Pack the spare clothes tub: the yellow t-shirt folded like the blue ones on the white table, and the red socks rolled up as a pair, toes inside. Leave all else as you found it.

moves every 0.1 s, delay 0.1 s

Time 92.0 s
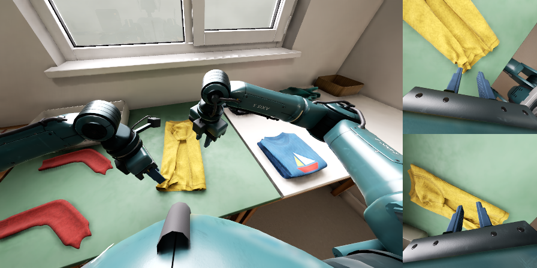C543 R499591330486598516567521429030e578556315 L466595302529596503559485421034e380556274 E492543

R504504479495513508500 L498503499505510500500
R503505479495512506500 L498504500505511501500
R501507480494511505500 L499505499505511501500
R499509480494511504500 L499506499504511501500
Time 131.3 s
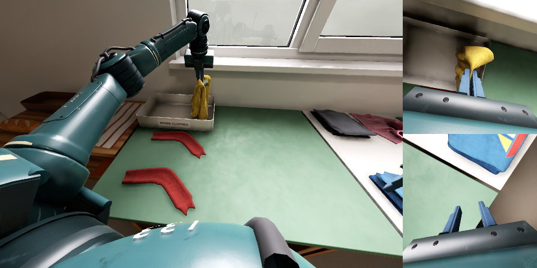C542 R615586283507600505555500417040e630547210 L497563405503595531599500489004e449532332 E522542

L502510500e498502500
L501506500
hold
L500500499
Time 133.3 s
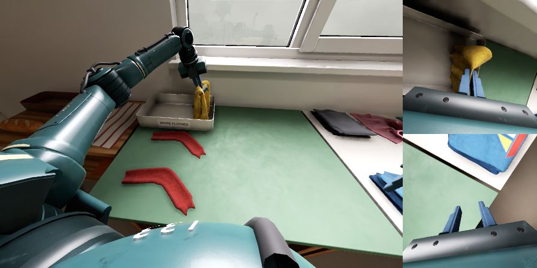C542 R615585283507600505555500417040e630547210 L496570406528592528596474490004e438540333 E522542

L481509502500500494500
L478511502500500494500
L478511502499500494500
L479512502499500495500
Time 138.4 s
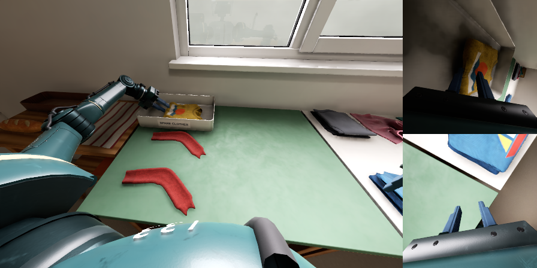C542 R615586283507600505555500417040e630547210 L450599408568570523573432493031e407561320 E522542

L493487496501500505500
L493486497501500507500
L495484497500500508500e494486499
L495484496500500508500
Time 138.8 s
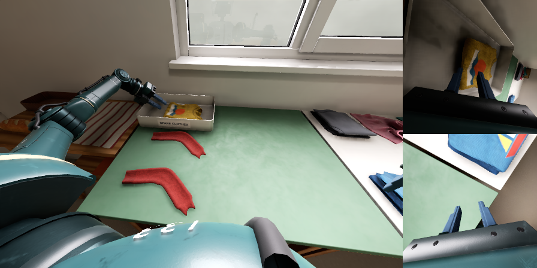C542 R615586283507600505555500417040e630547210 L448594407563574524577437492034e404559319 E522542

L496484494501501508500
L497485492501502509504
L499485490500503511500
L501485486500503512505
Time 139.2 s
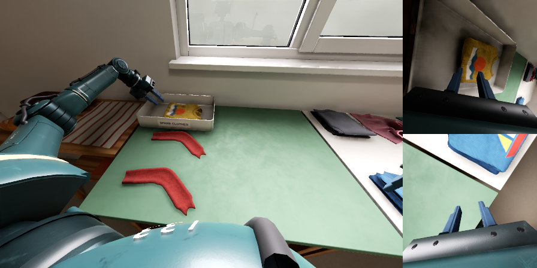C542 R615586283507600505555500417040e630547210 L446586404552582524586449490038e401553318 E522542

L502485482500504512500
L503486479499505512500
L505486476499505512500
L506487476500504511500
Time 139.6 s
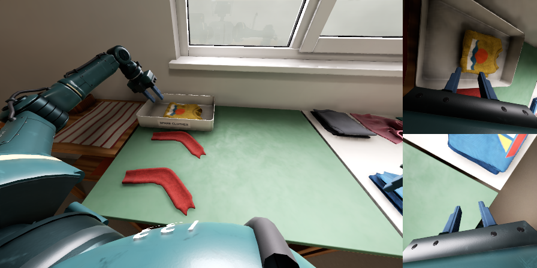C542 R615586283507600505555500417040e630547210 L446580397539590522592464485039e399550317 E522542

L504492485500503507500
L502498495
hold
L500500500
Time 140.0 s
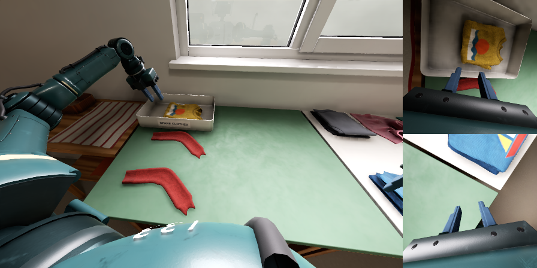C542 R615586283507600505555500417040e630547210 L448577390529593520595474481039e397548316 E522542

R498500500 L499500499
R488500502 L497500493499499500500
R477500504500499501500 L495500486499499501500
R469500506 L493500481498499501500
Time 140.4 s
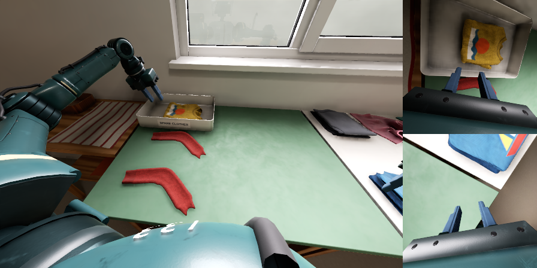C542 R612586284507600505555500417040e630548212 L447577388529594520595474482039e395548314 E522542

R465500507500499501497 L492501478498499502497
R462500507500498502500 L491502476498498502500
R459501507500498502500 L491502474498498502496
R455501507500498502500e497501528 L491502473497498502500
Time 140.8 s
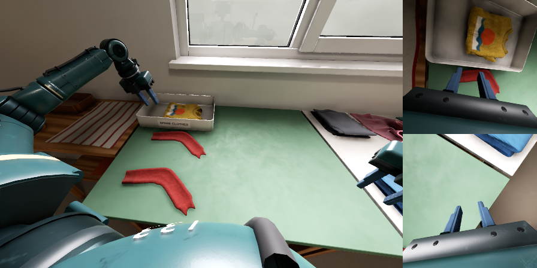C542 R596586286505600505557501418037e629549222 L443577379526595518596476485035e388547308 E522542

R452501507500498502500 L490503471497499502500
R450501507500499503500 L490504470497499502500
R448502506500499503497 L490504469497498503497
R447503506500498503500 L491505468497498503500
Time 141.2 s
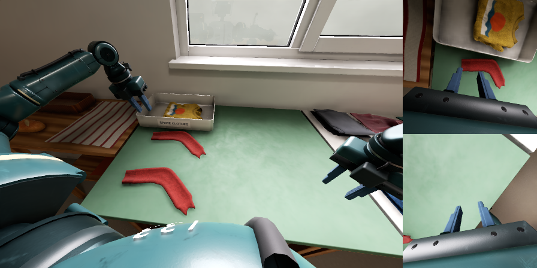C542 R575586289502600505559502419037e625550238 L439578366522596515597479488032e382546299 E522542

R446502506500498503500e483493541 L491506467497498503500
R445502506500498503500e479489542 L492506467496498503500e487492478
R446502505500498502500e474495542 L492507467496498503500e489491478
R446504504500498502500e470500542 L493507468497497502500e489492477
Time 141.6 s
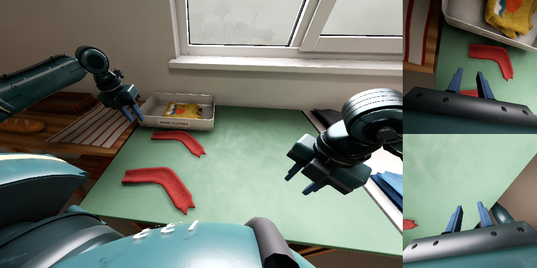C542 R555587292499600504561504421034e619548252 L436581353518598512598483492032e377544292 E522542

R446505503500498502500 L493509467497497502497e490494477
R447505502 L494509468496498502500e491495478
R449507500501499501500 L495511470497499502500
R451510498501499501500 L496513471497499502500
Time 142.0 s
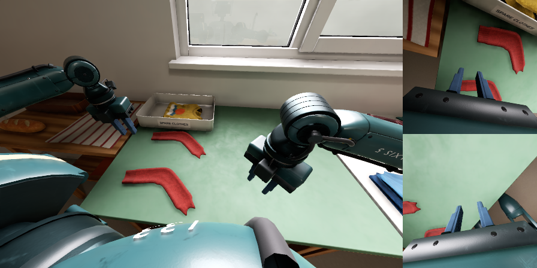C542 R529589293498600504563505422034e600548274 L433585338513599508599487497029e372540279 E522542

R453511497 L496514471497498502500
R455512496500499501500 L497515473497498501500
R457513495 L497515475497498501500
R460513493500499501500 L498515477498498502500
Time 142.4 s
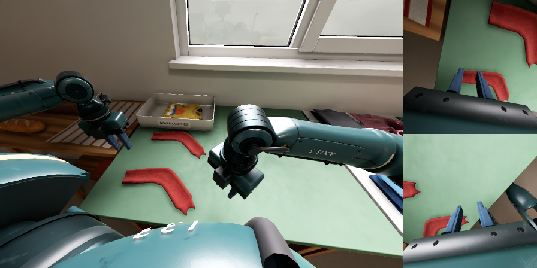C542 R511594292497600505564506423034e587550282 L431591327511599505599489499029e370538272 E522542

R463512493 L499515479498499502500
R467511494501499501500 L499514480498499501500
R470511495 L499513482498499501500
R474510494 L500511484498499501500
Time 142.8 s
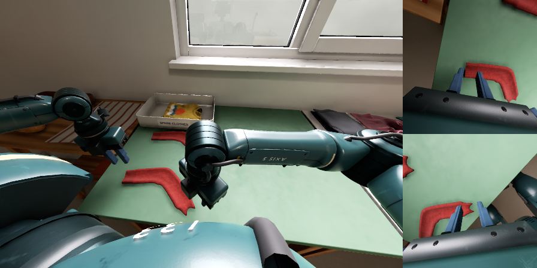C542 R495599289496600505565506424034e572552287 L430597318508600502600491502029e370535267 E522542

R478509495500499501500 L500510488
R487505497 L500506493
hold
hold
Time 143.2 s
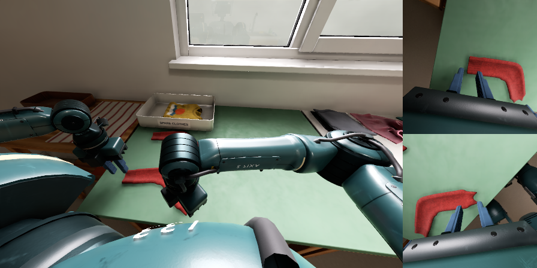C542 R486603287496600505565507425034e563554289 L430601312508600501600492503029e370534264 E522542

L500500500
hold
R500502500 L500502500
R500505500 L500505500
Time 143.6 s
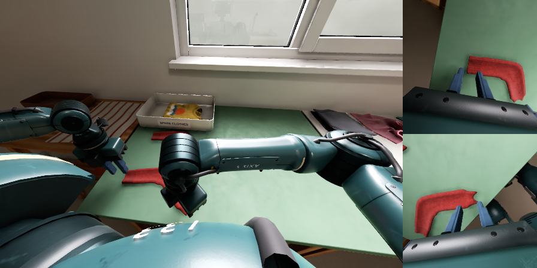C542 R486603287495600506565507425034e563554289 L430601312508600501600492503029e369534264 E522542

R500506500 L501506500
R501505500 L501506500499500500500
R501505500 L501506500
R500505500 L501505500
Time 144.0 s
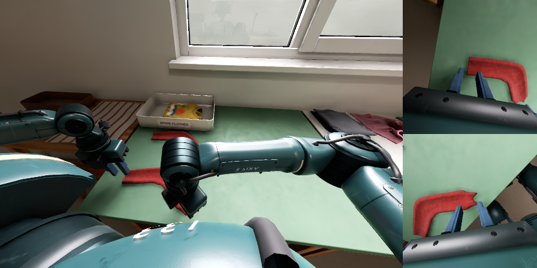C542 R486605287495600506565507425034e563555288 L431604312508600500600492503029e370534265 E522542

R500505500 L501505500
R500506500 L501506500
R500506500 L501506500
R500505500 L501505500
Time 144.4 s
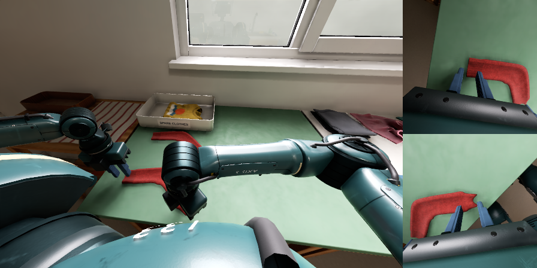C542 R486608287495600506565507425034e563556288 L431606312508600500600492503029e370534266 E522542

R500505500 L501505500500500501500
R500506500 L501506500
R500506500 L501506500
R501505500 L500506500
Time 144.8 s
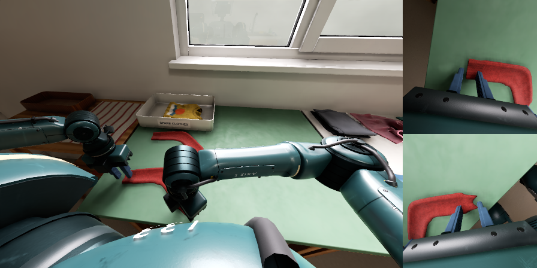C542 R486610287495600505565507425034e564557288 L431609312507600500600493503029e370535268 E522542

R500505500 L501505500
R500503500 L501503500
hold
R500500500
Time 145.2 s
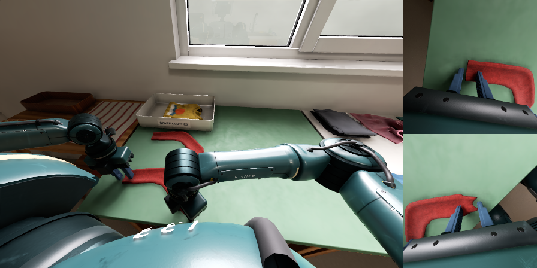C542 R486612287495600506565507425034e564558288 L432611312507600500600493503029e370535269 E522542

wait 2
R500501500 L500501500
R500502500 L500502500
R500502500 L500502500
R500502500 L500502500
R500503500 L500502500
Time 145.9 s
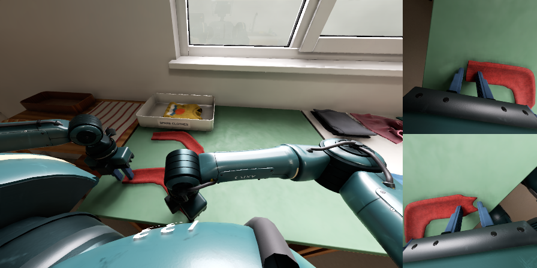C542 R486612287495600506565507425034e564558288 L432611312507600500600493503029e370535269 E522542

L500502500
R500503500 L500502500
R500503500500500499493 L500502500500500500496
R499502501 L501503500
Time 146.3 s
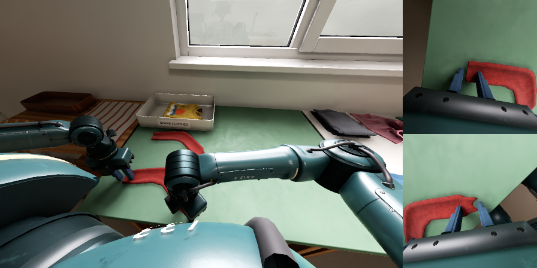C542 R486613287495600505565507425034e563558288 L432612312507600500600493503029e370535270 E522542

R498502502500500500490 L502503500500500500493
R498502503 L503502500
R498502503500501500494 L503502500500500499493
R498502503 L503502500
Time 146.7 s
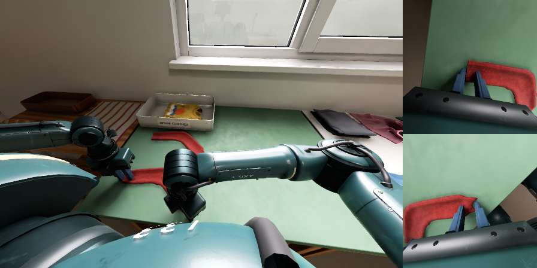C542 R486613288496600505565506425019e563558288 L432612312507600500600493503016e370535270 E522542

R498502503501500500495 L501502500499500500497
R498502503 L502502500
R498501503500500500496 L502502500500500500496
R497502504 L502502500500500500500
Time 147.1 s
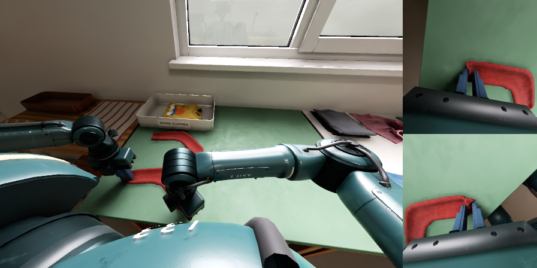C542 R485613288496600505565506424013e562558288 L433612312507600500600493503012e370536271 E522542

R498502503500500500497 L501502500500500501497
R498502503 L502502500
R498502502 L502502500
R498502503 L502502500
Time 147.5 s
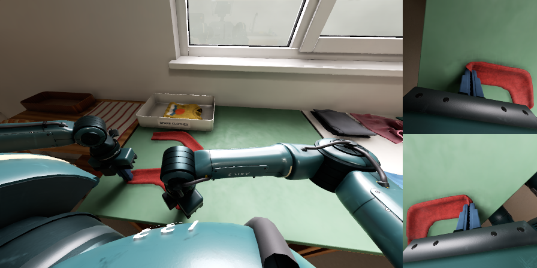C542 R484613289496600505565506424003e561558288 L434612312506600500600494503003e370536272 E522542

R498501503 L502502500
L502502500
R499502502 L502502500
hold
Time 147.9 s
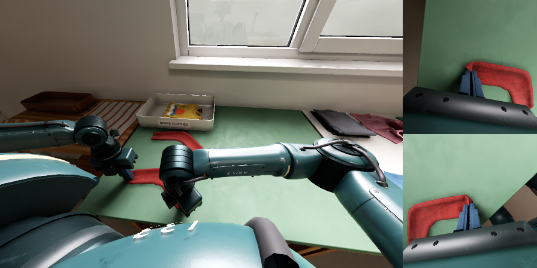C542 R484613290496600505565506424003e561558288 L434612312506600500600494503003e371536273 E522542

hold
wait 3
R499498501 L502497500
R499494501501500501500 L502493500
R500490501 L501490501500500499500
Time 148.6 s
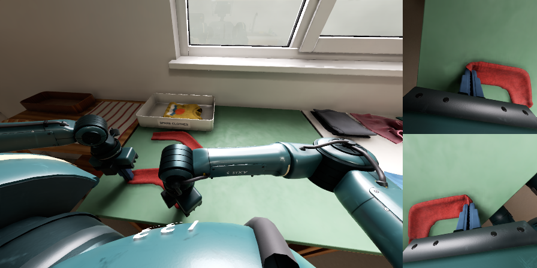C542 R484612290496600505565506424003e561558288 L435611312506600500600494503002e371536272 E522542

R501487502 L500488501
R501486502 L500487502
R501487502 L500487502
R500486503 L501486504
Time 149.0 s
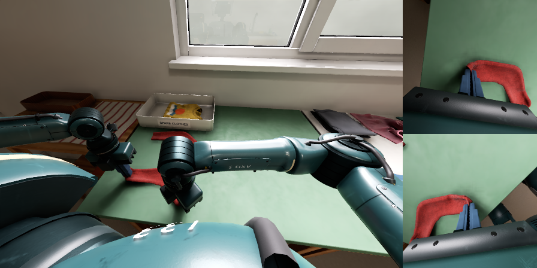C542 R484607291495600506565507424003e561555289 L435606313507600500600493503002e370536271 E522542

R500486505 L501486505
R501487506 L501487506
R502487508 L502487508500500499500
R503486514 L503487515
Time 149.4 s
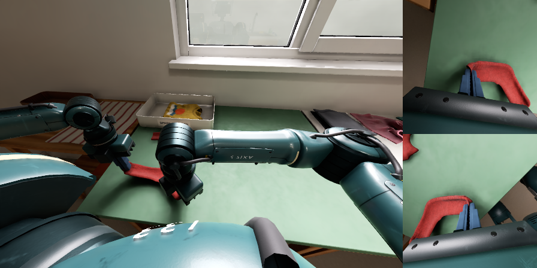C542 R484600293495600505565507424003e562551289 L435599316508600500600492503002e370537272 E522542

R504486521 L504487522
R505488527 L506487529
R506488531 L506488533
R507490534 L506491536
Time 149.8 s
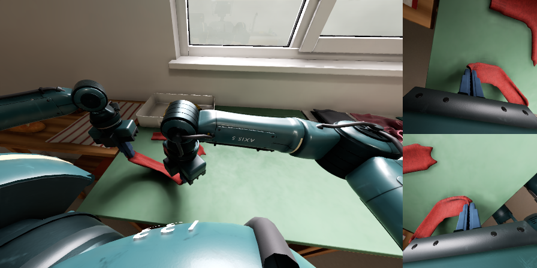C542 R486595303495600505565507424003e562549289 L437594325508600500600492503002e372539279 E522542

R506493534 L507493536
R505496532 L507496534
R505499530501500500500 L505499531
R506500528 L505501529
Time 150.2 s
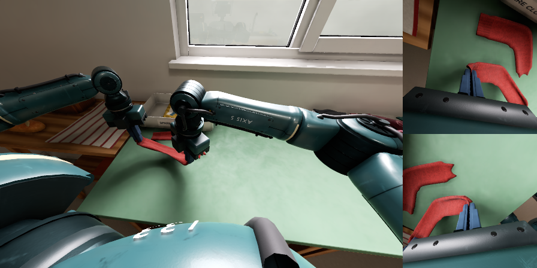C542 R488592317495600505565507424003e562546289 L440591340508600500600492503002e377545292 E522542

R506501527 L505501528
R505501525 L505501527
R504502524 L504502526e513503518
R504502523 L504502524
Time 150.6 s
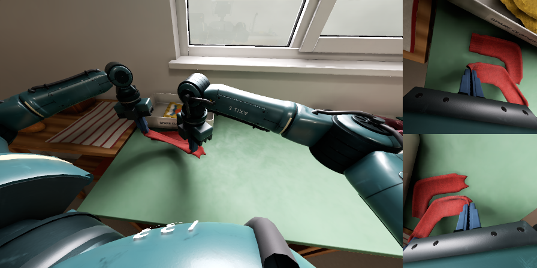C542 R491592328495600506565508424003e559545290 L442592352508600499600492503002e383548301 E522542

R504503521 L504502522
R503503519 L504503520
R503503518 L504503519
R503503516 L503504517
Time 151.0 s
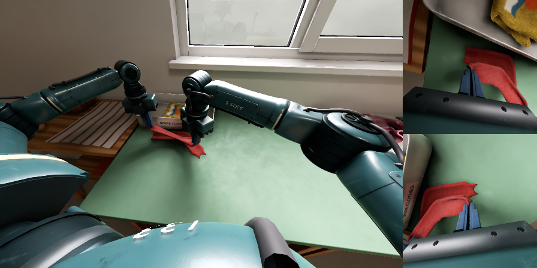C542 R492593338495600506565508424003e556545290 L444593362508600500600492503002e388550307 E522542

R502503513 L503503514
R502502508 L501502508
R501501503
L500500500
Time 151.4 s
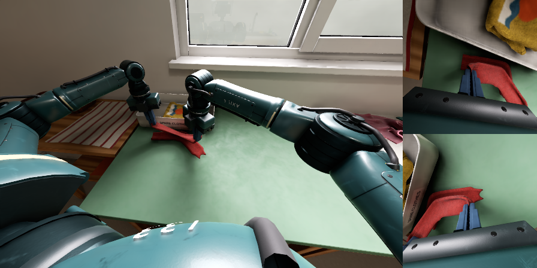C542 R493594342495600506565508424003e553545290 L445594367508600500600492503002e392551311 E522542

hold
hold
hold
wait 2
R501500504501500499500 L500500504
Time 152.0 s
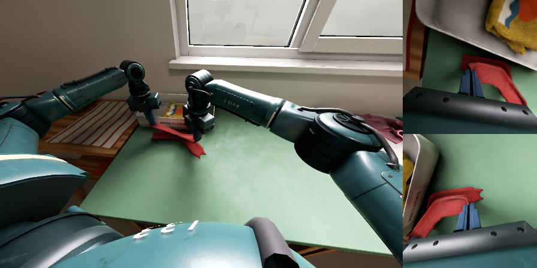C542 R493594342495600506565508424003e553545290 L445594367508600500600492503002e392551311 E522542

R502500509503500499500 L501500508
R502500512504500499500 L502500510500501501500
R503501513505500499500 L502500510
R503501513506500498500 L501500509
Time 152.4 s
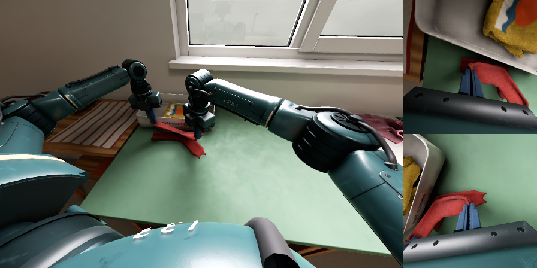C542 R494595346496599510565510425003e551545290 L446594370507600500600493503002e394551313 E522542

R502501511506500498500 L501500508
R501501507506500499500 L501500506
R501502503505500499500 L500501504501500501500
R501505500 L500504501
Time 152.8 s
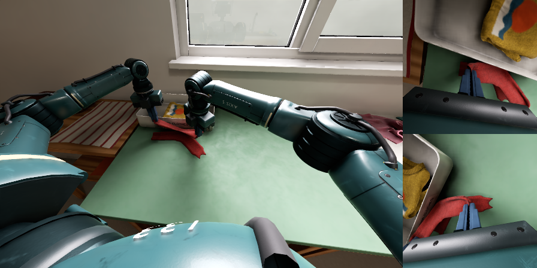C542 R495595350498598519565515426003e551544290 L446594373507600500600493503002e396552315 E522542

R499509497499500500500 L500508498
R499512495 L499512495
R498513493498500500500 L499515494
R498513493 L498514494
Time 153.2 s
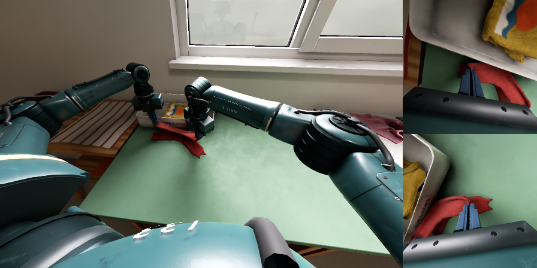C542 R494600348499598518565515426003e553547290 L446598372506600501600494502002e395553313 E522542

R498512492498500501500 L498514494
R499511492498500501500 L499512494
R499511493497500501500 L499510494
R499510493497500500500 L499509494
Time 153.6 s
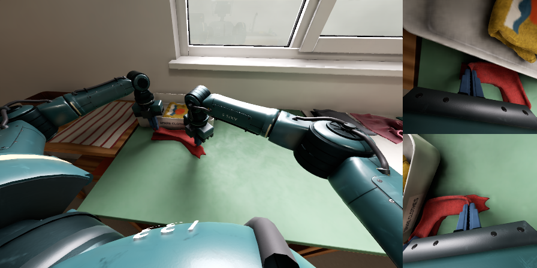C542 R494605345497599515565513425003e554550290 L445604369506600501600494502002e393554311 E522542

R499508493498500500500 L499509494
R498507493498500501500 L499508494
R499507494498500501500 L499506495
R499506494498500500500e500508499 L499506495
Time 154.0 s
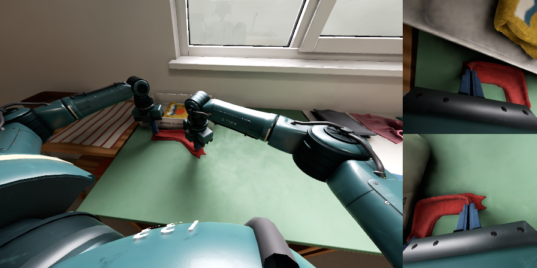C542 R493608342497599512565511425003e554551290 L445607367506600501600494502002e392555310 E522542

R499505495498500500500 L499505496
L499503498
R500501499
hold
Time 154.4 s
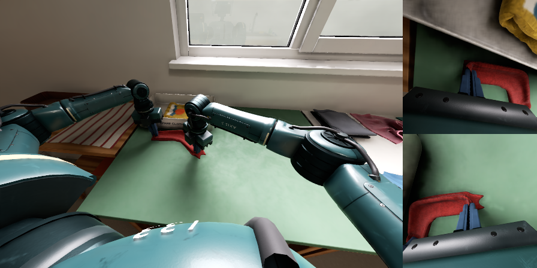C542 R493610341497599510565510425003e554554289 L444609366506600501600494503002e391555309 E522542

R500500500
R500500500500500500507 L500499500500500500507
R501500499 L499499500
R502500498500500500510 L497500500500500500510
R503500497 L496500500
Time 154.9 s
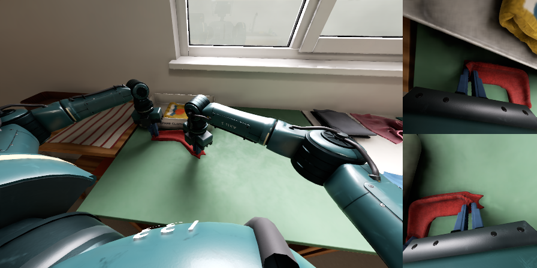C542 R493610340497599510565510425009e554554289 L444609366506600500600494502009e391555309 E522542

R502500497500500500506 L496500500500500500506
R502500497 L497500500
R502500498500500500504 L497500500500500500504
R503499498 L497499500
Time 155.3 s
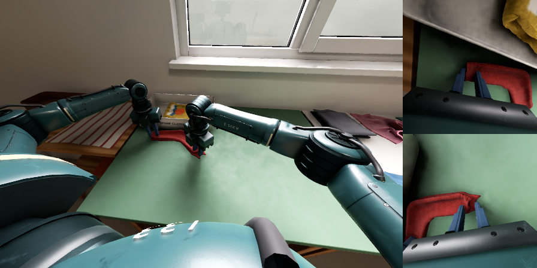C542 R494610339497599510565510425024e556554289 L443609366506600501600494502022e390554308 E522542

R502498498 L497498500
R501494498 L498494500
R501490498500500500503 L498488500500500500503
R502484498 L499482500
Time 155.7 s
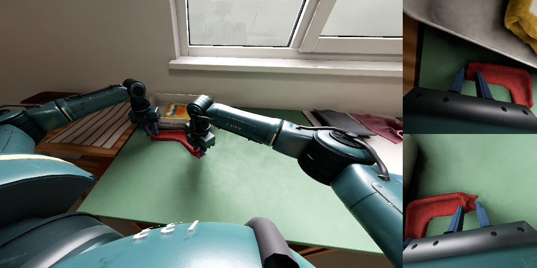C542 R495608338497599510565510425031e558553289 L442607366506600500600494502029e389554308 E522542

R502479498 L499478500
R502478498 L500480500500501500500
R504479497501500501504 L501484499500503500500
R510481493502500501500 L506489497500507501500
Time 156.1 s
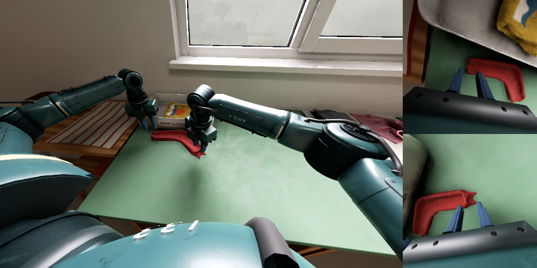C542 R496600337497599510565510425034e561548289 L441598366506600501600494501029e389552308 E522542

R518482489503501502500 L512492495500510502503
R526483486504501502500 L519494492500512502500
R532483483504500502503 L523494490500512502500
R536484481504500502500 L527495488500512502500
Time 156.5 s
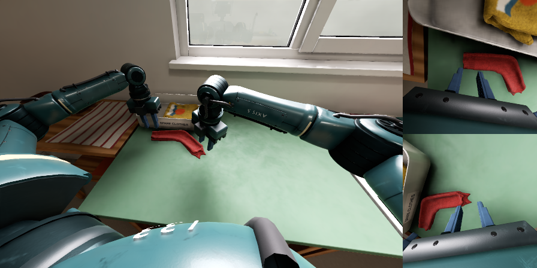C542 R505592332494599516564516425038e576545286 L447595363504600500599496486032e393552311 E522542

R538485480503500503500 L530496487500511502500e513499512
R538485481503500503500 L531497487500511501500
R538486482503500502503 L530498486500512501500
R535486485505500503500 L529500486500512502500
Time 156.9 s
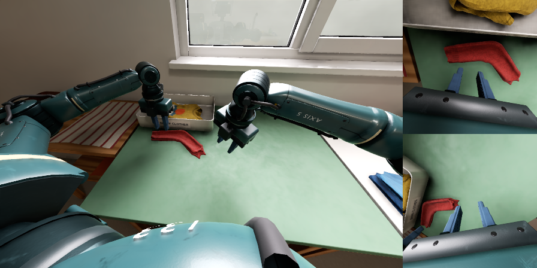C542 R519586325490597521564522426038e590545280 L458593358502600500596499471032e397552315 E522542

R532486487506500505500 L528501486501513502500
R530487488506500506500 L528502486501513502500
R530488488507500506503 L528503486501513502500
R530488489507500506500 L529505485502513502500
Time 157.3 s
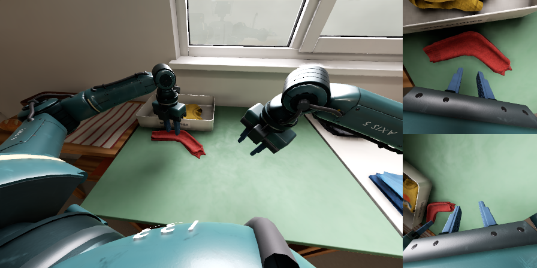C542 R535579318483594531561535429044e610546264 L472594351498600501587502451032e407554322 E522542

R530488489507500506500 L530507484502514502500
R530488489507500506500 L530509482501514503500
R530489490508500506500 L531509482502513503500e525504511
R529489491508500506500 L532510482502513502500e526504510
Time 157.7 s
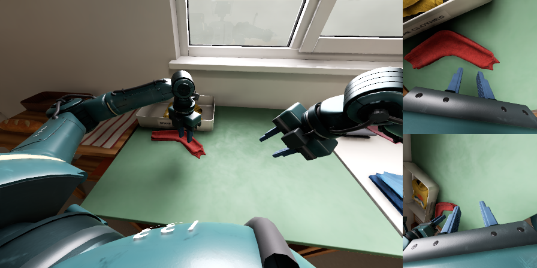C542 R546575313475588540558546433044e619547251 L484596345495600504577506437032e414556325 E522542

R527491492507500506500 L530510483501512502500e527504509
R517494495504500504500 L519507488500508501500
hold
hold
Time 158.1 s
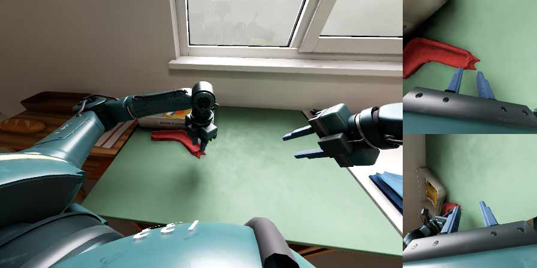C542 R557570310468581548553558438044e626549235 L495600338493599507565510425032e425558329 E522542

hold
L500501500500500500503
L500503501
L500505502
